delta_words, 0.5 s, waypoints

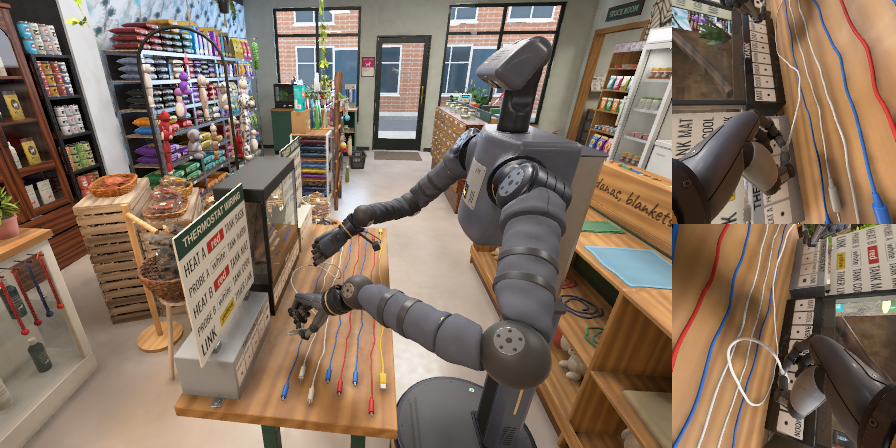R -63 586 986, -53 76 37, -57 1 -83, 1, tips 18 35 106, 20 57 108, 6 45 63, -10 43 56, -22 42 51. L -99 586 646, -60 76 -25, 39 0 -92, 1, tips 18 -35 107, 18 -57 108, 6 -45 62, -10 -43 56, -22 -42 51. Base. Camera 1526, 0 41 91, 100 0 0

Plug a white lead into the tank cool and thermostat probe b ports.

R left 36 up 14 near 109 ccw 20 close 1t503520487i503481487m500500501r500500500l500500500 L left 22 up 13 away 13 cw 21 close 1t502480487i504519487m500500500r500500500l500500500 B500500500
